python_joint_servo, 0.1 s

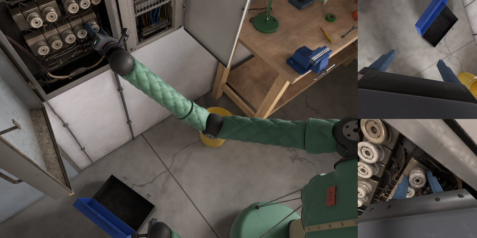R joints 60 11 -1 75 -44 -58 78, 1085 -517 1310, 70 -71 0, -52 -52 -68, 48. L joints 21 12 -23 102 13 -102 25, 777 134 723, 26 0 -96, 0 -100 0, 110. Torso joints 676. Camera 672 235 2042, 4 -49 -87, -99 -14 4
right.servo_j([1.046, 0.187, -0.013, 1.311, -0.771, -1.014, 1.353])
right.gripper.move(0.048)
left.servo_j([0.372, 0.202, -0.399, 1.776, 0.228, -1.779, 0.436])
left.gripper.move(0.110)
torso.move(0.676)

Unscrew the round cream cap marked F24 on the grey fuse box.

right.servo_j([1.049, 0.136, 0.055, 1.307, -0.813, -0.978, 1.609])
right.gripper.move(0.054)
left.servo_j([0.373, 0.201, -0.399, 1.774, 0.228, -1.779, 0.436])
